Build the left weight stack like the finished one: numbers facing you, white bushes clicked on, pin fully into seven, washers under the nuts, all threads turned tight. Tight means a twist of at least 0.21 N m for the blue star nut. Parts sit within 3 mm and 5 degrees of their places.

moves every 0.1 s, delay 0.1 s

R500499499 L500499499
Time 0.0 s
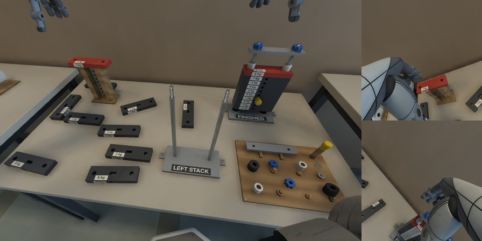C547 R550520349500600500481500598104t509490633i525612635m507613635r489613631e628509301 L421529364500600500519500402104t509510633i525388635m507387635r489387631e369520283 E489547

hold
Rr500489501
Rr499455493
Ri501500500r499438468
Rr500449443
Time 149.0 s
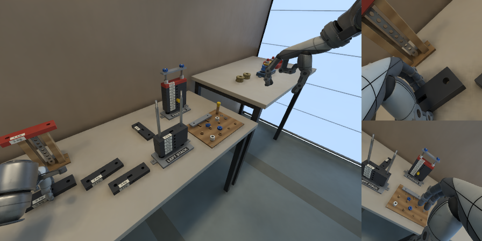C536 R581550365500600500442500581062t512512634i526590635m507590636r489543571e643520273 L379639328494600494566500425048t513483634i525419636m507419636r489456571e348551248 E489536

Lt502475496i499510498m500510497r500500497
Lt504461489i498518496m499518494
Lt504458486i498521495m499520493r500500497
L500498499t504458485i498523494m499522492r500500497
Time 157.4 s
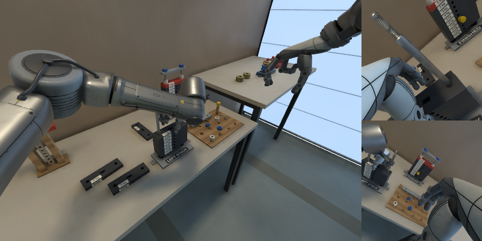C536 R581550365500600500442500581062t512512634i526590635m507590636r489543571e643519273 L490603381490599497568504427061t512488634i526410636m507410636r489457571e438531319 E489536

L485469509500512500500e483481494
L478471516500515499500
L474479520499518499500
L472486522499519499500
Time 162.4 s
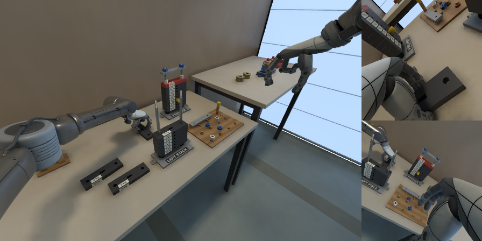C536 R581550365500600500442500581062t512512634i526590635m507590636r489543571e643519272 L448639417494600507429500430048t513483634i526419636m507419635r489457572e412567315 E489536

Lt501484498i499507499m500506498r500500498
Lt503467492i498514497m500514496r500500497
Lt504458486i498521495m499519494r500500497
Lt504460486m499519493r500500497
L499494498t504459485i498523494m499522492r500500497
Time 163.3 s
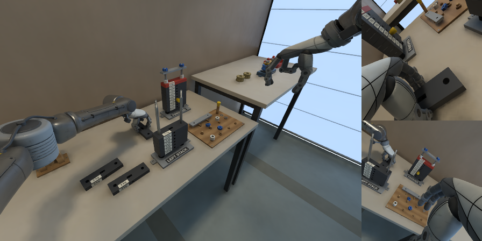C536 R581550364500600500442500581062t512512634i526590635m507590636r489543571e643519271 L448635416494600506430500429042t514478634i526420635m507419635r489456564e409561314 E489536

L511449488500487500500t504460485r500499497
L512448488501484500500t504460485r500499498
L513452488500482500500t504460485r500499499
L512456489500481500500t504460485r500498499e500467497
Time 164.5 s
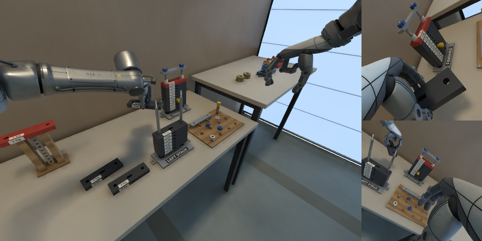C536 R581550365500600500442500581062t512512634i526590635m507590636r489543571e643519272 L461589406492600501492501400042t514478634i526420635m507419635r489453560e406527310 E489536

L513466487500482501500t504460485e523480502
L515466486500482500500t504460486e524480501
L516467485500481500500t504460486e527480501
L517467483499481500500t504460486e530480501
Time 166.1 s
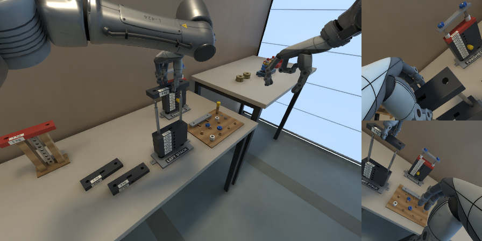C536 R581550365500600500442500581062t512512634i526590635m507590636r489543571e643519272 L490558381493600494566501425042t514478634i526420635m506419636r489453560e439503308 E489536

L500499498501499501500t503460486
L499504498502498503500t503460486
L498510498502498503500t503460486
L499514498501499502500t503460485
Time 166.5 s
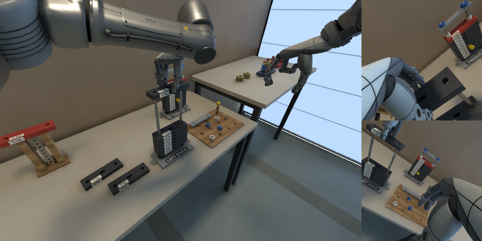C536 R581550365500600500442500581062t512512634i526590635m507590636r489543571e643519272 L490560381491599496567503426042t514478634i526420635m506419636r489453560e440503308 E489536

L499516498t503460485
L499517498t503460486
L499517498t503460486
L500518497t503460486e503510505
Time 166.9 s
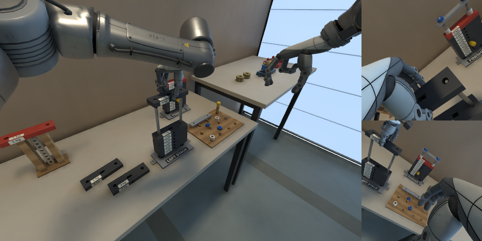C536 R581550365500600500442500581062t512512634i526590635m507590636r489543571e643519272 L490568381489599496567505426042t514478634i526420635m506419636r489453560e440507310 E489536

L499523498t503460485e503512506
L499533498t502460485e502518508
L499540498t502460486e503522509
L499544498t502460486e503526510
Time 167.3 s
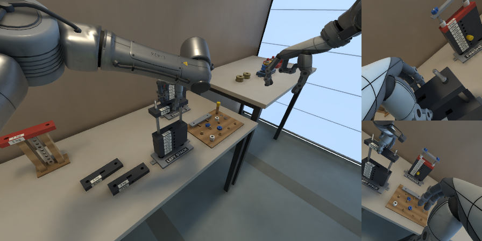C536 R581550365500600500442500581062t512512634i526590635m507590636r489543571e643519272 L490582381489599496568505426042t514478634i526420635m506419636r489453560e440514314 E489536

L499540498t502460485e505526510
L499534497t502460485e504523508
L499526497t502460485e504518506
L499517498t502460485e504513504
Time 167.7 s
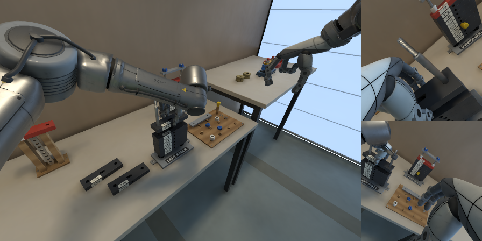C536 R581550365500600500442500581062t512512634i526590635m507590636r489543571e643519272 L490597381489599496568505426042t514478634i526420635m506419636r489453560e441521316 E489536

L498510498t502460485m500523491e503509503
Lt502460485e503505502
L499497498t502460486
Lt502459486m499522492
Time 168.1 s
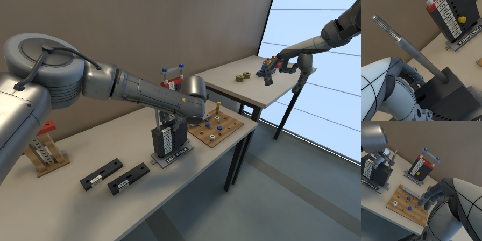C536 R581550365500600500442500581062t512512634i526590635m507590636r489543571e643519272 L490603381489599496568505426042t514478634i526420635m507420635r489453560e441524317 E489536

Lt502459486
L499500498t500478495i499511498m500512497
Lt500500499i500501500m500501500
Lt500501500i500499500m500499500
hold
Li500499500m500500499
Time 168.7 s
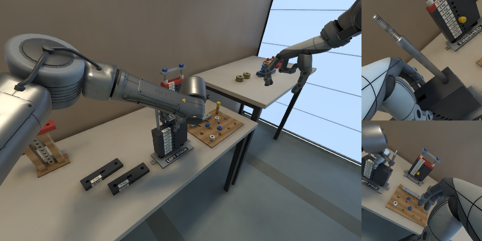C536 R581550365500600500442500581062t512512634i526590635m507590636r489543571e643519273 L490604381489599496568505426047t513481634i526418635m507417635r489453560e441525317 E489536

Lt500500499m500499500
Lt499504500i500496500m500496500r500500501
Lt499509500i499491500m500492500r500502505
Li499491500m500492500r500501506
Lt499504500i500496500m500496500r500501506
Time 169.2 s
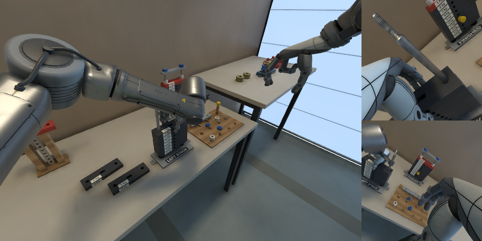C536 R581550365500600500442500581062t512512634i526590635m507590636r489543571e643519273 L490604381489599496567505426060t512487634i526411636m507411635r489455563e441525317 E489536

Li500501500m500501500r500501505
Lt500499500r500502504
Lr500501503
hold
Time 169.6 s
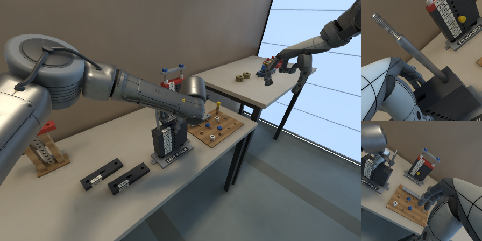C536 R581550365500600500442500581062t512512634i526590635m507590636r489543571e643519273 L490604381489599496567505426062t512488634i525410636m507411635r489456571e441525317 E489536

Lr500500501
L499498499
L499494499
L499487498
R494499498 L499479498
R486500496 L499473499501501500500
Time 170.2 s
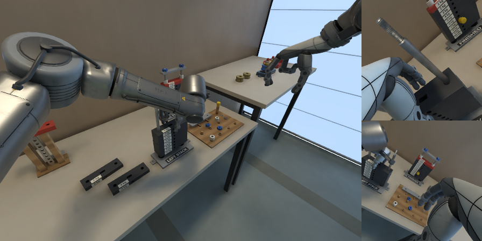C536 R581550365500600500442500581062t512512634i526590635m507590636r489543571e643519273 L490602381489599496567505426062t512488634i525410636m507411635r489456571e441524317 E489536

R473502494 L499466499501503500500
R461505492 L499457498500505500500e497476491
R452507491501499499500e490494521 L498447498500506499500e495471489
R447508490 L498443498500507499500e492472488
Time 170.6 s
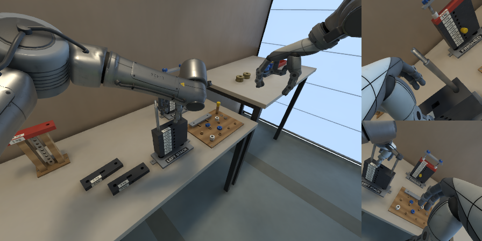C536 R568552363500600500442500581062t512512634i526590635m507590636r489543571e640518279 L490585381489599498564505423062t512488634i525410636m507411635r489456571e438512313 E489536

R446510489 L492444495500508499500e485473486
R446513489500499500500 L483447491500509499500e475474484
R446515490500498500500 L471455485500510499500e462477481
R446516490501498500500 L460467480500511498500e450481478
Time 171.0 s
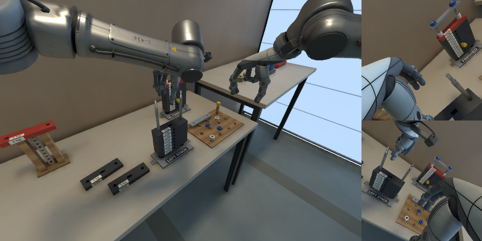C536 R549556360502600501441500581062t512512634i526590635m507590636r489543571e635516288 L487565380490599499555505417062t512488634i525410636m507411635r489456571e431503308 E489536

R447518490501499499500 L452480476500511498500
R448520490501499499500 L449488474500512499500
R449522490 L448495473499512499500
R450523490501498500500e466503538 L448498474499512499500
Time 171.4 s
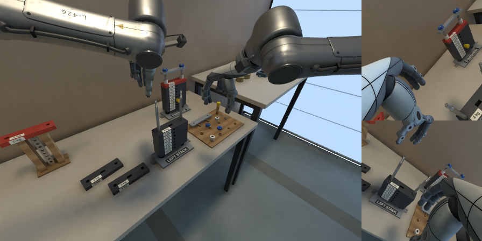C536 R528564356503600501439501579062t512512634i526590635m507590636r489543571e625515303 L469555371492600501541505409062t512488634i525410636m507411635r489456571e408497297 E489536

R451525490 L448497474499512498500
R452526490501498500500 L448496473499512498500e446509458
R453528491 L447496473499512499500e450510455
R454530491501499499500 L447497473499512499500e454512453
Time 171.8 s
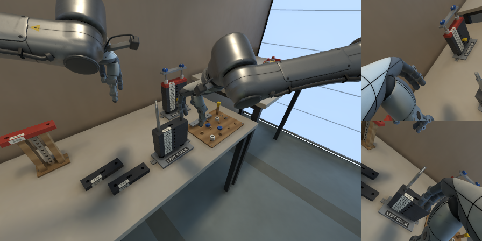C536 R505576352504600502437501578062t512512634i526590635m507590636r489543571e606519323 L445554359495600502522503403062t512488634i525410636m507411635r489456571e378501276 E489536

R455531491501499499500 L448497474498512498500e458514450
R456533491 L448497474498512498500e464515449
R457533492501498500500 L449496474499511499500e468516448
R458534492 L449496474499511499500e474515449
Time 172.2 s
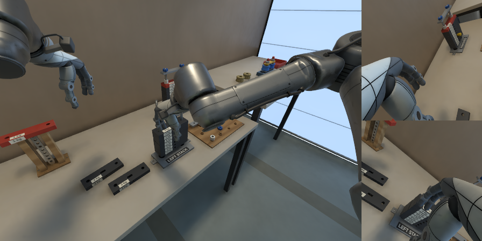C536 R489588349505600503437501577062t512512634i526590635m507590636r489543571e592525333 L426553350497600502507502400062t512488634i525410636m507411635r489456571e366505260 E489536

R459536492501499500500 L449496473499511499500e479514450
R461537492501499500500 L449496474499510499500
R461537492502499500500 L450496474499509500500
R463539493501499500500 L451496474499509500500
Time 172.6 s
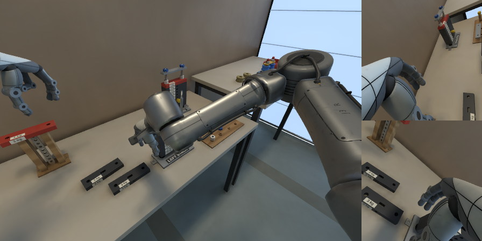C536 R471603346506600504435501576062t512512634i526590635m507590636r489543571e572536341 L405552339499600501491501400062t512488634i525410636m507411635r489456571e356512237 E489536

R465537493501499500500 L452495475499508500500
R467535494e462530502 L454496476499507500500
R473530495e468522500 L462496480499505500500
R481521497e478517499 L473497485499503500500
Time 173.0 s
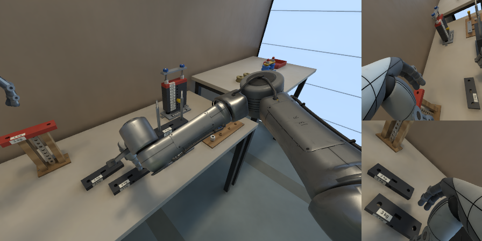C536 R456619344507600505434501575062t512512634i526590635m507590636r489543571e554549343 L384551329500600501479501402062t512488634i525410636m507411635r489456571e353517221 E489536

R490512498 L485498491
R497505499 L495498496
R500500500
hold
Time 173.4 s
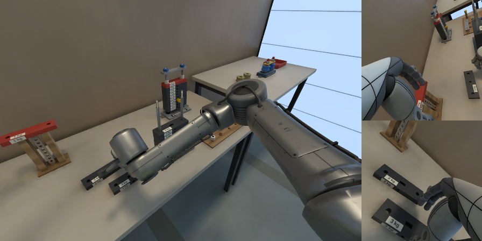C536 R450625343507600505434500575062t512512634i526590635m507590636r489543571e548553343 L376550325500600500477500403062t512488634i525410636m507411635r489456571e353519216 E489536

R501498499500499500500 L502499499500501500500
R501499499 L501499499
hold
hold
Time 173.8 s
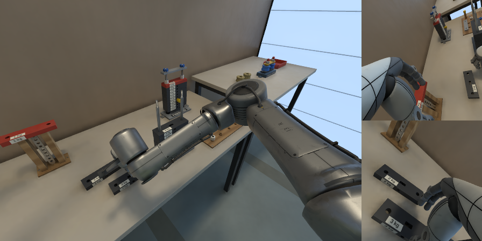C536 R450625343507600505434501575062t512512634i526590635m507590636r489543571e548553343 L376550325500600500476500403062t512488634i525410636m507411635r489456571e353519216 E489536

hold
L502499499
R502499500 L503499500
L504499500
R502499500
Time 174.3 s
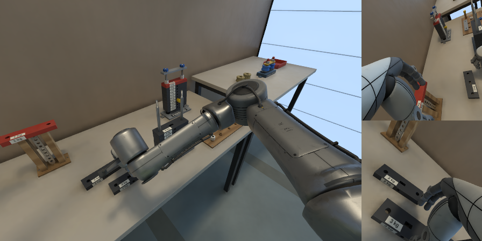C536 R450625343507600505434501575062t512512634i526590635m507590636r489543571e548553343 L377550325500600500476500403062t512488634i525410636m507411635r489456571e353519216 E489536

hold
hold
R501506499t500501500i500499500m500499500
R501515499t500504500i500498500m500498499
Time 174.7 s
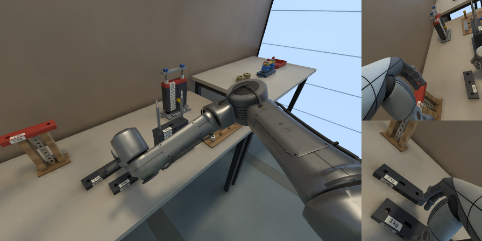C536 R450626343507600505434501575061t512512634i526590635m507589636r489543571e549554343 L377550325500600500476500403062t512488634i525410636m507411635r489456571e353518217 E489536

R501523499t501512500i499494500m500494499r500500498
R501527500501500501500t500503500i500499500m500498500r499500500
R501524500t500497500m500501500r500500501e497519498
R502518499
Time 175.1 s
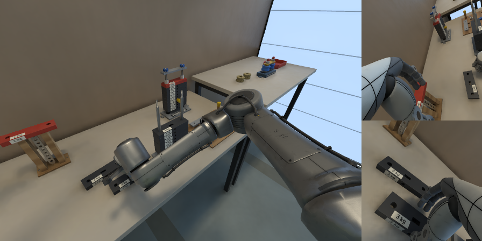C536 R450637343506600506434500575053t513517634i526587635m507586635r489543571e548562342 L377550325500600500476500403062t512488634i525410636m507411635r489456571e353518216 E489536

R501509498500500500500
hold
hold
hold
Rt501504500i500496500m500497500
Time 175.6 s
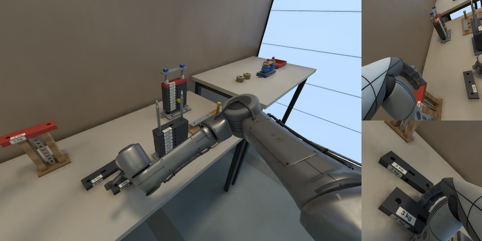C536 R450639343506600506434500575057t513514634i526588635m507588635r489543572e548564342 L377551325500600500476500403062t512488634i525410636m507411635r489456571e353519216 E489536

Rt501505500i500495500m500495500
Rt501505500i500495500
Rt501504500i500495500m500496500
Rt501503500i500499500m500496500
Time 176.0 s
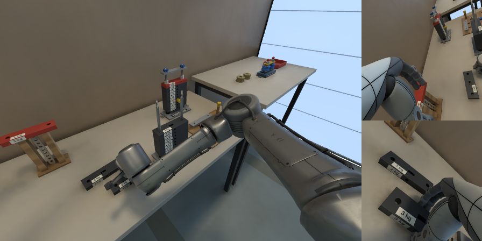C536 R450639343506600506434500575047t513519634i526583636m507582635r489543572e548564342 L377551325500600500476500403062t512488634i525410636m507411635r489456571e353519216 E489536

Rt500506499i500497499m500497499r500500499
Rt502522495i499489498m500490497r500500497
Rt503537489i498481496m499483495
R501494500t504540487i498479495m499481494r500500497
R501486500t504540486i498477495m499479494r500500497
R501475500t504540486m499479493r500500497
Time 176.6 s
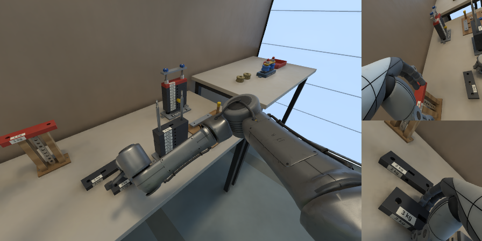C536 R450639343506600506434500575043t514522634i526581635m507582635r489544568e548564342 L377551325500600500476500403062t512488634i525410636m507411635r489456571e353519216 E489536

R501464499t504540486r500500497e500475502
R501451498t504540485r500501497e502464502
R501441500t504540485r500501497e503458501
R502438500t504540485r500501497e504457499
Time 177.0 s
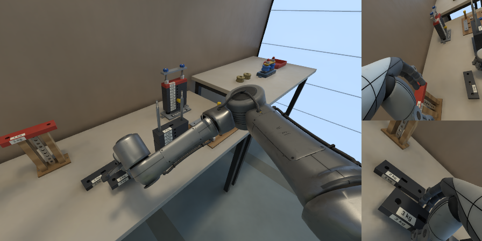C536 R450627343506600506434500575043t514522634i526581636m506581635r489544564e549555343 L377550325500600500476500403062t512488634i525410636m507411635r489456571e353519216 E489536

R503437502t504540486e504457497
R505439502t503539486r500501498e507459496
R506439503t503540486e508458494
R507439505t503540486r500502499e509458492
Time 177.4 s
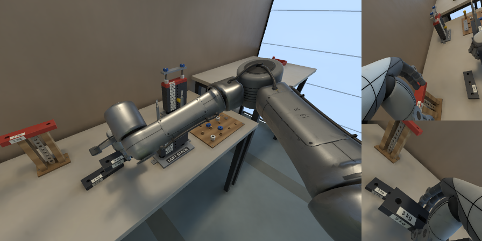C536 R451603344506600506434500575043t514523634i526581636m506581635r489545561e552538342 L377550325500600500476500403062t512488634i525410636m507411635r489456571e353518216 E489536

R509439506t503540486e511461491
R511440509500501500500t503540486e514464490
R515442512t503540486e517469490
R519445516t503540486e520473490
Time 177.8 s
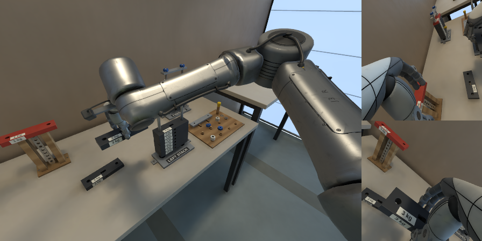C536 R455576348506600506434500575043t514523634i526581636m506581635r489547560e560519338 L377550325500600500476500403062t512488634i525410636m507411635r489456571e353519216 E489536

R525449520t503540486e524477490
R531458526t503539486e528484491
R537471532501501500500t503540486e531494493
R540483536t503539486m500479492e533502495
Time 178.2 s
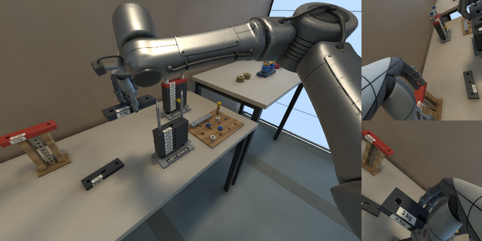C536 R466559357506600506434500575043t514523634i526581636m506581635r489547560e572512334 L377551325500600500476500403062t512488634i525410636m507411635r489456571e353519216 E489536

R542491538t503539486e533506495
R542496536t503540486e530507495
R540498534t503540486e527509496
R533499527t503540486e520508497
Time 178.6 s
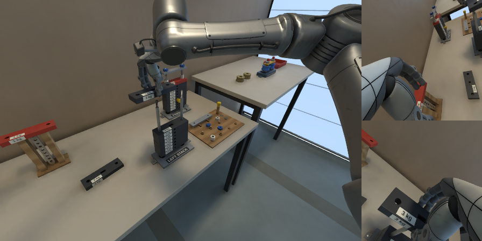C536 R480557371506600506435500576042t514523634i526581636m507581635r489547560e582514332 L377550325500600500476500403062t512488634i525410636m507411635r489456571e353518216 E489536

R524501520t503540486e513507498
R514501511t503539486e506504499
Rt503539486
Rt503540486
